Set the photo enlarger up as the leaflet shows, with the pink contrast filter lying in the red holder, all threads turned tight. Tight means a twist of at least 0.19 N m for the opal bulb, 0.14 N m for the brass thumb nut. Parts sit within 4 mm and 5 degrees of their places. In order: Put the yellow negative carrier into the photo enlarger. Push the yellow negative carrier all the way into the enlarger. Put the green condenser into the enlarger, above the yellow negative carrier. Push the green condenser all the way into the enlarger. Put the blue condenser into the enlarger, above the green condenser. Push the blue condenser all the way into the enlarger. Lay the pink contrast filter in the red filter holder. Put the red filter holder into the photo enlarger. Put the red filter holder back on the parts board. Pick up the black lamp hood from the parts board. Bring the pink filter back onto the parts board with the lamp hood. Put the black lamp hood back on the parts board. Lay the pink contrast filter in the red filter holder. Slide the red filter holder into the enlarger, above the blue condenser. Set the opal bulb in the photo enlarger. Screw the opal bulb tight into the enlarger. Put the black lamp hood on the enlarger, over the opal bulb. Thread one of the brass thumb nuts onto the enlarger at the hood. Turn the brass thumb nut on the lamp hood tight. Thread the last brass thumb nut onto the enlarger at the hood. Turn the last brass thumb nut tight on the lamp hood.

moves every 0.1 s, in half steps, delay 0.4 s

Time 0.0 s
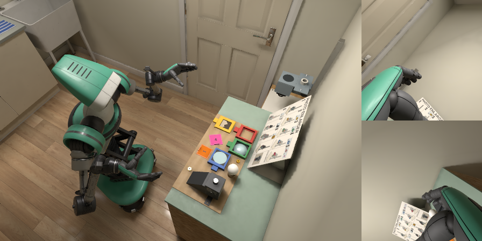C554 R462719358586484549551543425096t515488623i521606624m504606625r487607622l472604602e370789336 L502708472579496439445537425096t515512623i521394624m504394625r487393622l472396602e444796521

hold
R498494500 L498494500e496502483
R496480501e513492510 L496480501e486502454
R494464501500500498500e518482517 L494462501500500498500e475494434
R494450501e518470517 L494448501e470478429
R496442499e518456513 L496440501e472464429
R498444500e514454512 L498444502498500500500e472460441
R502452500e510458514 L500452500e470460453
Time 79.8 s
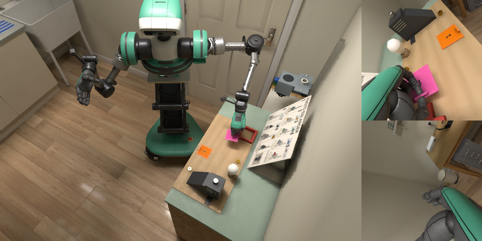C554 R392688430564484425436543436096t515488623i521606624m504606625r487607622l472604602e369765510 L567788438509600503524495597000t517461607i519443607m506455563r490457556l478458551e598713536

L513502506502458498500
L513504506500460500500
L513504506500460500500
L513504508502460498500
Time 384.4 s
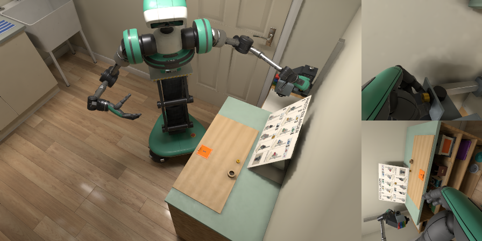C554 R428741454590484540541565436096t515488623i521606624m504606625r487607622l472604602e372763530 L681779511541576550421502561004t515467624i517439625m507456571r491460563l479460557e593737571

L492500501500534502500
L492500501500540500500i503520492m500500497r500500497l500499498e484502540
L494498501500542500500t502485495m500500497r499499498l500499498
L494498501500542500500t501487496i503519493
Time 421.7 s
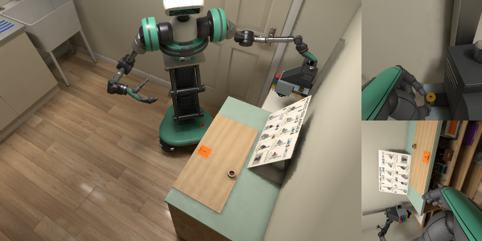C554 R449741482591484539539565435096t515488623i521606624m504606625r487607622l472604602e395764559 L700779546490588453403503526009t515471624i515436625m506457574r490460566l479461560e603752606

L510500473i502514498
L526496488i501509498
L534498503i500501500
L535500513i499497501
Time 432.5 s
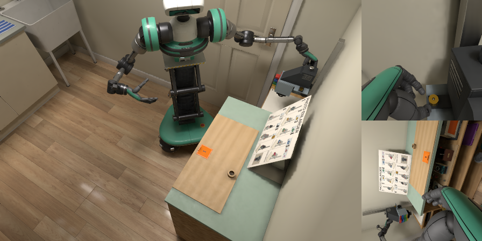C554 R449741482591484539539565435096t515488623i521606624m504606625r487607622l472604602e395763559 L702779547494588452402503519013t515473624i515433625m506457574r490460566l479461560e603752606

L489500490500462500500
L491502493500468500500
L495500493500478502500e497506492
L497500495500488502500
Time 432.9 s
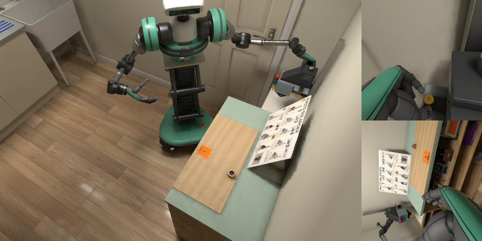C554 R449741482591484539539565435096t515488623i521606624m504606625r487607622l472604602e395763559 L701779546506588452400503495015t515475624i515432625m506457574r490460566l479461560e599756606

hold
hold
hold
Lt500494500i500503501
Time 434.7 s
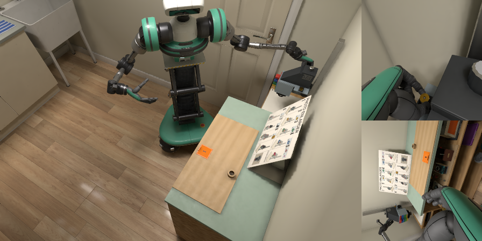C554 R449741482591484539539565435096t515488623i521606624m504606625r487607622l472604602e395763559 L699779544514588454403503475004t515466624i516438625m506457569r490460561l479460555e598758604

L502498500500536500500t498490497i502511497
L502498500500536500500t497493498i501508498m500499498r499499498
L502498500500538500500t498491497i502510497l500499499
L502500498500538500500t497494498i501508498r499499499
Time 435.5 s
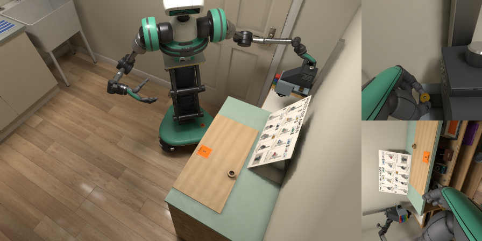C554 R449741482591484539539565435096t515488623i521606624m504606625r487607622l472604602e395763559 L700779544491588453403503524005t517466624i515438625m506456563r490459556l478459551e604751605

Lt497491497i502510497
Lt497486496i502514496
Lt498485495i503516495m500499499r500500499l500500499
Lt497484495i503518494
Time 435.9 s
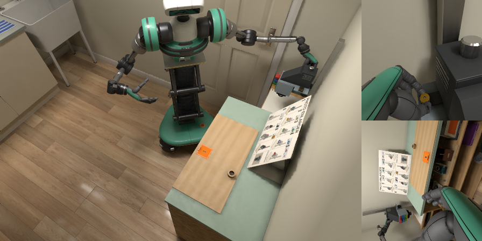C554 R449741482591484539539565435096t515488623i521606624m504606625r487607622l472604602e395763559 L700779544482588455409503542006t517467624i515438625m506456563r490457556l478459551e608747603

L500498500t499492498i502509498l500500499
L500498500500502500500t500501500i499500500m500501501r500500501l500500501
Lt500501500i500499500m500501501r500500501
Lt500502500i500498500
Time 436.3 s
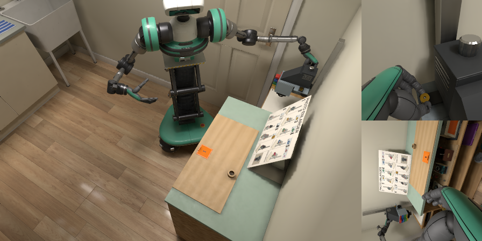C554 R449741482591484539539565435096t515488623i521606624m504606625r487607622l472604602e395763559 L700779544481588456411503545005t517466624i515438626m506455563r490457556l478459551e609747602

L498500500500496500500t500502500i500498500
L498500500500490500500t500503500i500497500
L498500500500480500500t499505500i500496500m500500503r500502502l501501502e485510520
L498498500500472500500t498504500m500500504r500501504l501501503
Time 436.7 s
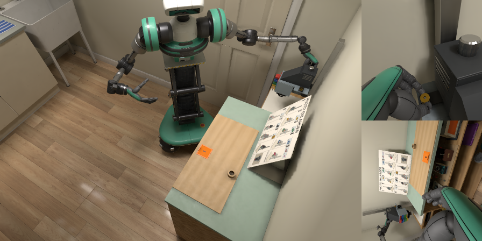C554 R449741482591484539539565435096t515488623i521606624m504606625r487607622l472604602e395763559 L700779544481588456411503545008t518468624i515436626m506456563r490457557l478459552e609747602

L496500501500466500500t498503500i500499500l501502505
L496500501500464500500m500501507r500500502
L496500499500464500500t499501500r500502504l501501504
L496498499500464500500
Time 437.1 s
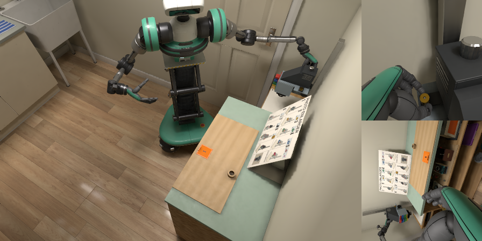C554 R449741482591484539539565435096t515488623i521606624m504606625r487607622l472604602e395764559 L700779544486588454406503534014t517473624i515432626m506456566r490459559l478459554e606749605

L496500499500464500500m500500502
L496500499500464500500m500499502r500500502l500500501
L496500497498464500500
L496500497498464500500
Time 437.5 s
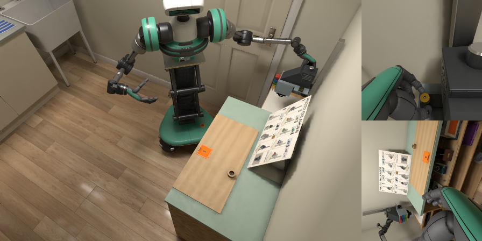C554 R449741482591484539539565435096t515488623i521606624m504606625r487607622l472604602e395764559 L700779544499588452400503508015t515474624i515432626m507457572r490460563l479461558e602752608

L496500497500468500500r500499501
L498500500500476502500
L498500500500484502500
hold
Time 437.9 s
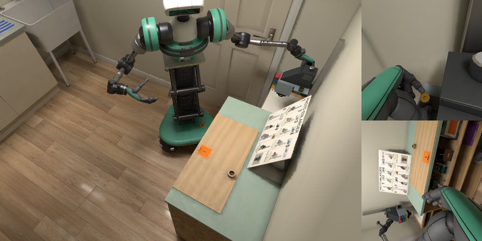C554 R449741482591484539539565435096t515488623i521606624m504606625r487607622l472604602e395764559 L699779544511587453402504483015t515474624i515432626m507456574r490460565l479461559e599756607

hold
hold
Lt500495500i500507500
hold
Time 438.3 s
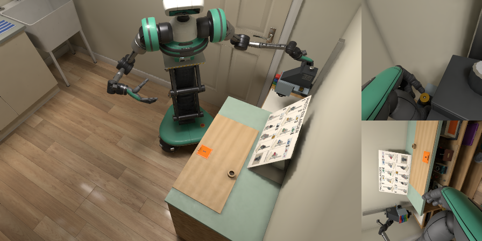C554 R449741482591484539539565435096t515488623i521606624m504606625r487607622l472604602e395764559 L699779544517588455405503470015t515474624i515432626m507456574r490460566l479461559e598758605

Li501507499
Lt500496500i500503499
Lt500496500i500502499
Lt500495498i501510497
Lt501486495i503519494m500500497r500500497l500500498
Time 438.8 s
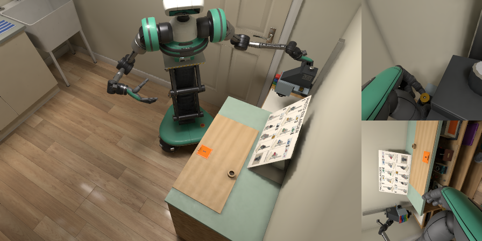C554 R449741482591484539539565435096t515488623i521606624m504606625r487607622l472604602e395764559 L699779544517588455405503470009t515470624i515436626m507456574r490460566l479461559e598758605

Lt502479492i505527490l501500497
L500498500500504500500t502478491i505527489m500500497
L500498498500510500500t502476490i505528488m500500497r500500497l501499497e503490510
L500498498500520500500t503477491i505526489m500500497
L500498498500528500500t503479492i504525489m500500497r500500497l500500498
L502498498500534498500t504482493i504523490m500500497r500500497l500500498
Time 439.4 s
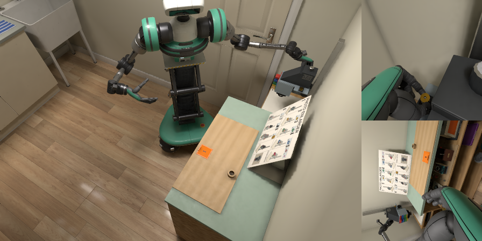C554 R449741482591484539539565435096t515488623i521606624m504606625r487607622l472604602e395764559 L699779544517588455405503470005t515467624i515439625m507456572r490460563l479461557e598758605

L503498496500538498500t503483494i503522491m500500497l500500498
L501496494500538500500t502485495i498521491m500500497r500499497l500499498
L501496496500538500500t503488496i498518493m500500497l500499498
L502498498500538500500t504486496m500500497
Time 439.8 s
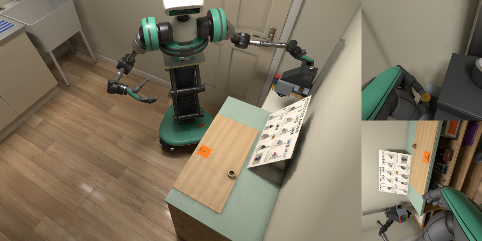C554 R449741482591484539539565435096t515488623i521606624m504606625r487607622l472604602e395763559 L700780545510588453401502485003t515466623i519439626m507456568r491460560l479460555e599755608

L502500500500538500500t505485495i504520493r499499499l500499499
L500500498500536500500m500499498l500499499
L500498498500536500500t502484495i503519493r499499499
L501498496500532500500r500499499
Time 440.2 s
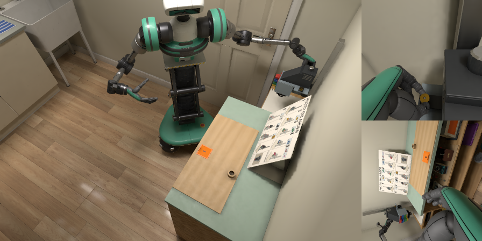C554 R449741482591484539539565435096t515488623i521606624m504606625r487607622l472604602e395763559 L700779544497588452401503511004t514467623i515439625m507456565r491459557l479459552e603751608

L500498498500526500500
L498498498500516500500
L496498497500508500500
Lt498485495i503518494r500499500
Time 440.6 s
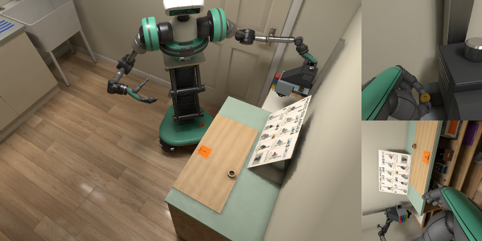C554 R450741482591484539539565435096t515488623i521606624m504606625r487607622l472604602e395763559 L700780544485588454407503536005t518467624i516439625m507455562r490458556l478458551e607747605

hold
hold
Lt499493498i501509497
L498498500500502500500t501500500i500501500r500501500
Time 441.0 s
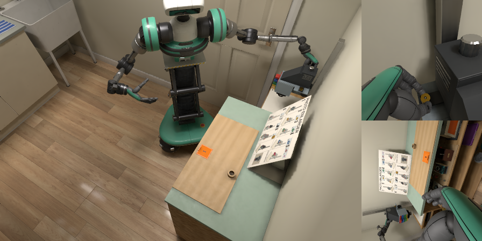C554 R450741482591484539539565435096t515488623i521606624m504606625r487607622l472604602e395763559 L700780544481588456411503545005t518467624i515439625m507455562r490457556l478458551e609746604

Lt501501500i500499500
Lt500502500i500499500
L498494500t500502500i500498500
L498486500t500503500i500498499
L495474505t499507500i500493499m500501504r500500503l500501503
L492466513t498506500r500501504
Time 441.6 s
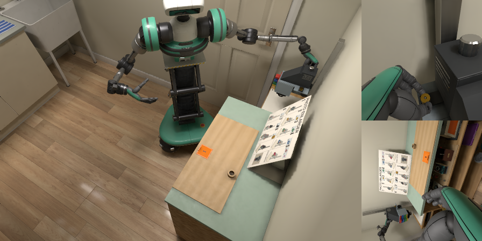C554 R449741482591484539539565435096t515488623i521606624m504606625r487607622l472604602e395763559 L700779544481588456411503545008t518469624i515437626m507455562r490458556l478458551e609745603

L478460527t498505500i500495500m499501508r500503505l501502506
L462458539t498502500m499501507r500501506l500501504e471508544
L442464552m500501507l500500503
L429470557m500500502r500499503l500500502
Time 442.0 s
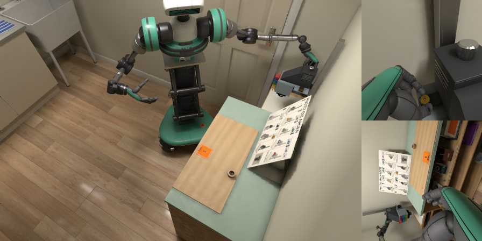C554 R449741482591484539539565435096t515488623i521606624m504606625r487607622l472604602e395763559 L699776545481588456411503545014t518473624i515433625m507455564r490458558l478459552e609745605

L423478558m500500502r500500502
L428482552m500500502
L446488539m500500502l500500501
L464492525r500500501
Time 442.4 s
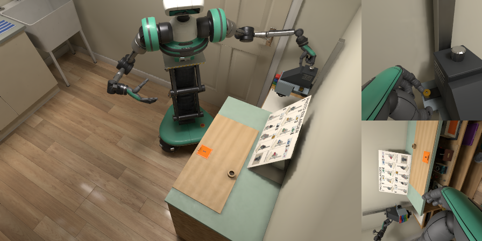C554 R449741482591484539539565435096t515488623i521606624m504606625r487607622l472604602e395763559 L693769552481588456411503545018t516476624i515429625m506457572r490460563l478460557e604747612

L482496512
L493500503l501501501
hold
hold
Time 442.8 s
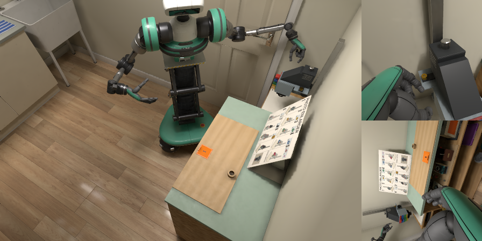C554 R449741482591484539539565435096t515488623i521606624m504606625r487607622l472604602e395763559 L678764563482588456411504545019t516477624i515429625m506457574r490460565l478460558e591753622

L492498499t500504500i500497500
L482494499t500509500i500491500
L468490497t500514500i500486500
L456488496t500516500i500485500
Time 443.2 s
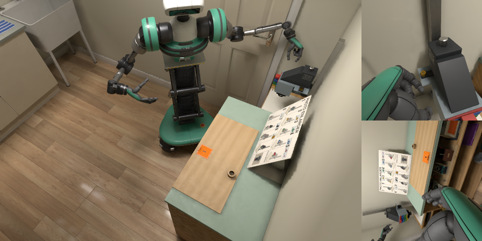C554 R449741482591484539539565435096t515488623i521606624m504606625r487607622l472604602e395763559 L677764564481588456411503545019t516477624i515429625m506457574r490460566l479461560e590753622

L446484496
L440484497
L438484497i500498500
L438484495e461506519
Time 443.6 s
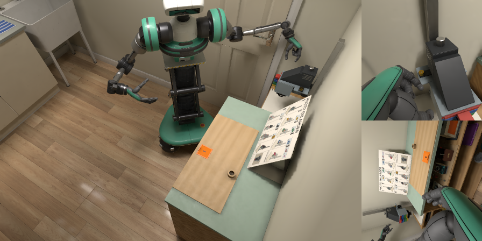C554 R449741482591484539539565435096t515488623i521606624m504606625r487607622l472604602e395763559 L673763563481588456411503545030t516484624i515421625m506457574r490460566l479461560e588754623

L442484496
L450486497
L462488497
L476492497
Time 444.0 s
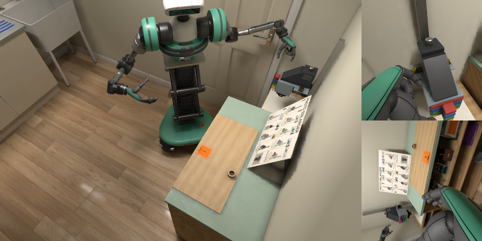C554 R449741482591484539539565435096t515488623i521606624m504606625r487607622l472604602e395763559 L660760563482588456411503545047t516496624i515411625m506457574r490460566l479461560e578757627

L488496498
hold
hold
hold
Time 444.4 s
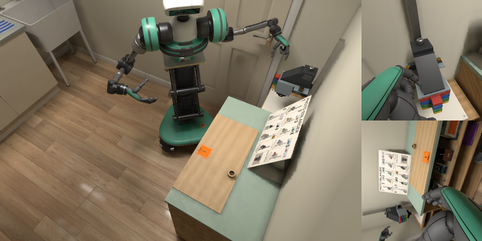C554 R449741482591484539539565435096t515488623i521606624m504606625r487607622l472604602e395763559 L650757562481588456411503545047t516496624i515411625m506457574r490460566l479461560e573757629

hold
hold
hold
hold
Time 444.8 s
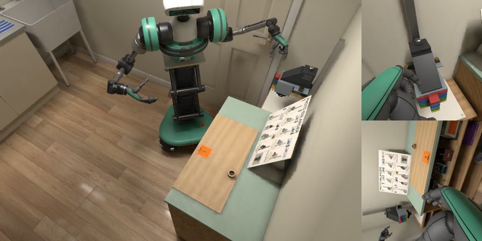C554 R449741482591484539539565435096t515488623i521606624m504606625r487607622l472604602e395763559 L650757562481588456411503545047t516496624i515411625m506457574r490460566l479461560e573758629

hold
hold
hold
hold
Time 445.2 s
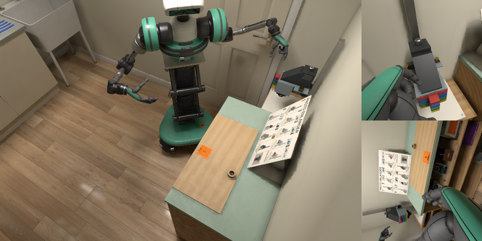C554 R449741482591484539539565435096t515488623i521606624m504606625r487607622l472604602e395763559 L650757562481588456411503545047t516496624i515411625m506457574r490460566l479461560e573758629

hold
hold
hold
hold
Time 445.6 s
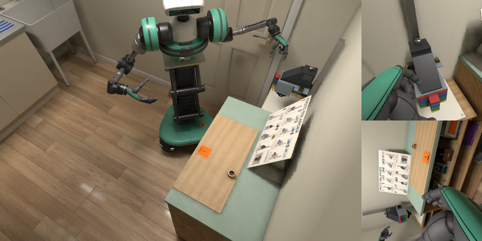C554 R449741482591484539539565435096t515488623i521606624m504606625r487607622l472604602e395763559 L650757562481588456411503545047t516496624i515411625m506457574r490460566l479461560e573758629

done
